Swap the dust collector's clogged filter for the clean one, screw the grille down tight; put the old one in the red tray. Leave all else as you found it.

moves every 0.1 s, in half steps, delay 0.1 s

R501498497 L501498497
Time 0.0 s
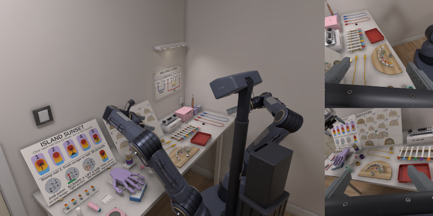C522 R598630545408537512523528593110e641606461 L478627508572549549550512414110e483605417

R501496497 L501496497
R500490500e500490500 L501490497e500490500
R500480500e500478500 L500480500e500478500
R501470497e500468500 L500470500e500468500
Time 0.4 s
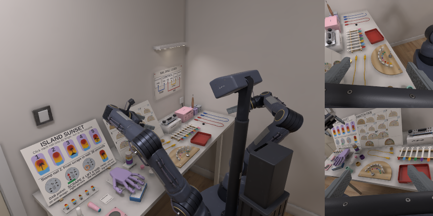C522 R598628545408537512523528593110e641605461 L478626507573549549550511414110e483604417

R501462497e500462500 L501460497e500462500
R501454497e500460500 L501452497e500460500
R502446499e500458500 L501446497e500458500
R502450499e500458500 L502452499e500460500
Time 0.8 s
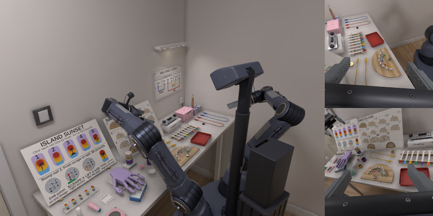C522 R598619545408537512523528593110e641597461 L478616508572549549550511414110e483596417

R499456498e500458500 L500456500e500458500
R499458498e500458500 L500458500e500458500
R501458497e500458500 L501458497e500458500
R502456499e500458500 L501456497e500458500
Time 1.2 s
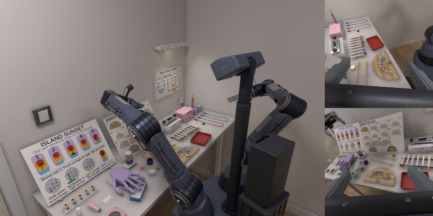C522 R598609545408537512523528593110e641588461 L478607508573549549550511414110e483587417

R502458499e500458500 L499458498e500458500
R501460497e500460500 L500460500e500460500
R499460498e500458500 L502460499e500458500
R499458498e500458500 L501458497e500458500
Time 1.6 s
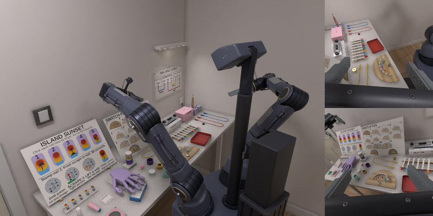C522 R598600545408537512523528593110e641579461 L478598508572549549550511414110e483578417

R502456499e500458500 L501456497e500458500
R502456499e500460500 L501456497e500460500
R501460497e500460500 L501460497e500460500
R501460497e500460500 L499460498e500460500
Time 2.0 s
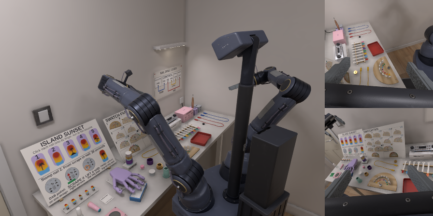C522 R598591545408537512523528593110e641570461 L478588508573549549550511414110e483569417

R501460497e500460500 L500460500e500460500
R500460500e500460500 L502460499e500460500
R500460500e500460500 L501460497e500460500
R501458497e500460500 L501458497e500460500
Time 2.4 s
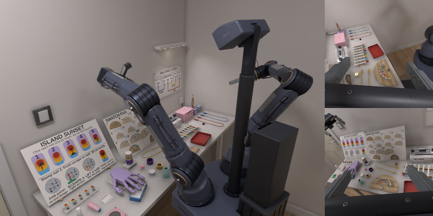C522 R598582545408537512523528593110e641561461 L478580508573549549550511414110e483560417

R501460497e500460500 L501460497e500460500
R501462497e500460500 L501462497e500460500
R501468497e500460500 L500468500e500460500
R502478499e500466500 L500476500e500466500
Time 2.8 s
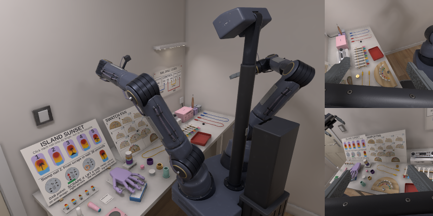C522 R598574545408537512523528593110e641552461 L478572508572549549550511414110e483551417

R502488499e500482500 L501488497e500482500
L501496497
hold
hold
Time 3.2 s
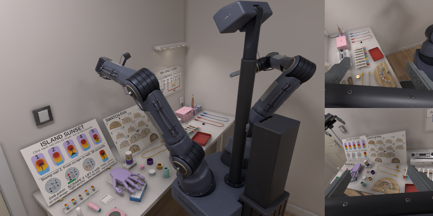C522 R598572545408537512523528593110e641548461 L478570508572549549550511414110e483547417

hold
R486518502514494492500 L503526501503506512500
R466540506529488483500 L504558505505514526500
R448562512544482472500 L503590507508524542500
R437582515558476463500 L503614507511536554500
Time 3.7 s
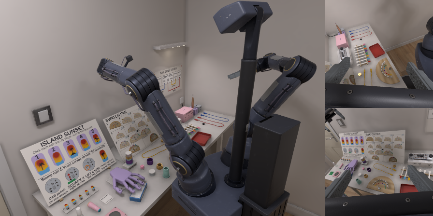C522 R594576546410541512520517596110e641548462 L479576508570554546545517412110e483547418

R431588517561470460500 L503618503513544558500
R429592518561464455500 L502616499514550562500
R431590517557460455500 L498606496514554562500
R433588517555460456500 L494598496513558560500
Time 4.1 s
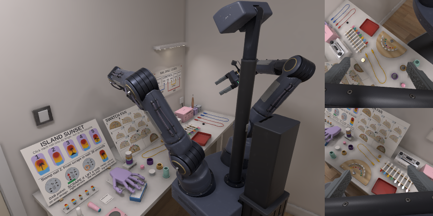C522 R580595550422561515496470595110e642548466 L479601510554578533503537407110e482547421

R431590517553456457500 L492592497513564558500
R433586517549454457500 L494582501514568555500
R433586517543452455500 L494572507514572555500
R433586517541450455500 L495566509513574553500
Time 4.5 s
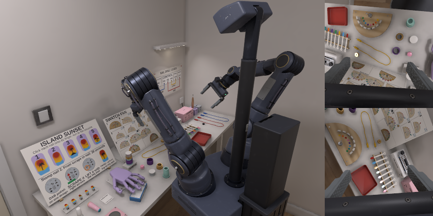C522 R564615554439577520453445569110e638544479 L478622510528593521444534425110e482547424

R434586518539446454500 L499560513514578551500
R433586517536444453500 L504552520514582551500
R433586517532444453500 L510544526511582550500
R433584517527444453500 L515538528510582548500
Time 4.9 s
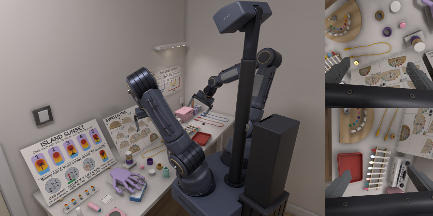C522 R549634558459588523415454526110e624542500 L477636513503598522404508475110e482548428

R447566515520454461500 L516526526508568538500e495506518
R463546510514466472500 L516516517508550527500e495506513
R483524505507482486500 L510506509504526514500
R496506500
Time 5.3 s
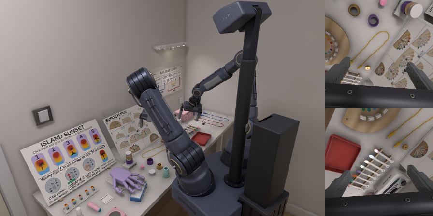C522 R537649562478594526403480487110e604546515 L480643519488594531406479526110e481549433

hold
hold
hold
hold
L501498497501500502500
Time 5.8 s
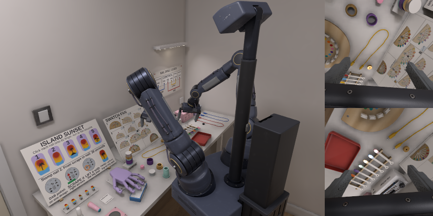C522 R537650562478594526403482485110e603546516 L481643520487594531407478528110e481549433

R503498497 L500498496
hold
hold
hold
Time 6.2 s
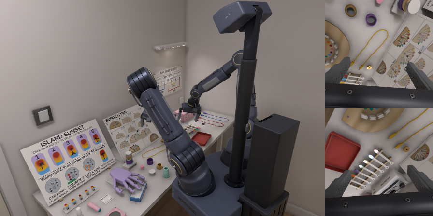C522 R537650562478594526403482485110e603546516 L481643519486594532407477528110e481549433

B501498501
B503492503
B505484507
B508475510
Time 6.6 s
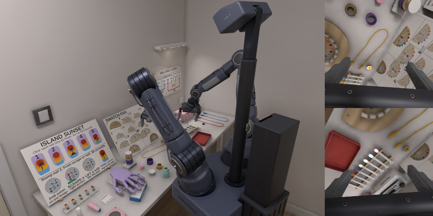C522 R537650563478594526403482485110e603546517 L481643520486594532407477528110e482549434

L505498502500500500500 B511467514
B514460517
R503498501 B517454519
B519448522
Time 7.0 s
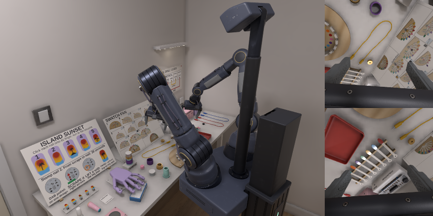C522 R541650575477594525404482480110e608546530 L487643530485594531405477523110e490549442

B520443524
B522439526
L504498498 B523437527
B523436527
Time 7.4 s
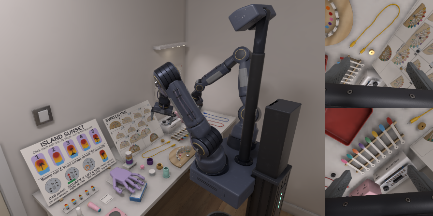C522 R546650595475594523405482473110e616546554 L495643546483594530404477516110e505549458

B524434528
B523436527
B522438526
B521441525
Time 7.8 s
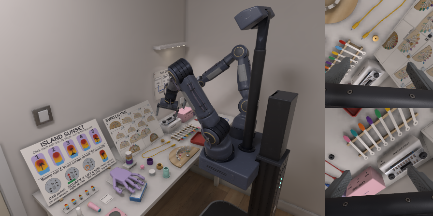C522 R549650617473594521408482465110e623546583 L503643564480594528403477508110e520549477

B519447522
R499498494502500499500 B518450521
B515457518
B513463516
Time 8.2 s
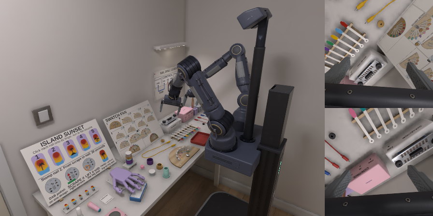C522 R551650636472594520411482459110e626546607 L508643580478594527403477502110e531549495

B510471512
B507479509
B504488505
hold
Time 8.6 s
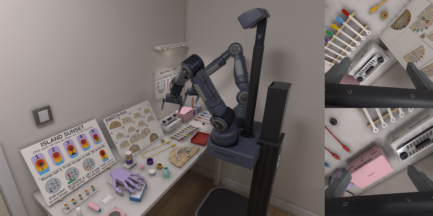C522 R551650645472594519412482456110e628546621 L511643588478594526403477498110e537549505

hold
R499498498
hold
hold
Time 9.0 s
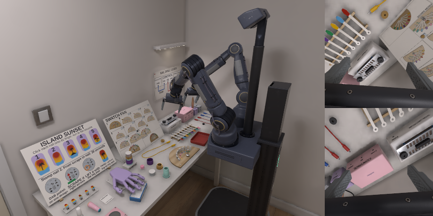C522 R551650645472594519412482456110e628546622 L510643587478594526403477498110e538549505

hold
hold
R490504498497502499460 L497508508496510500460
R478514499493506494460 L492520521489524500460
R458528499489512490460 L483538540481544502460
